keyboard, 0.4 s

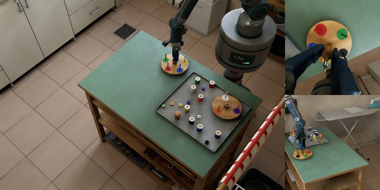R 148 1432 1314, 1 100 0, -4 0 100, 26. Base. Camera 2331, -3 81 58, 100 4 0

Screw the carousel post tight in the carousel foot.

> d2 f1 e7 x8
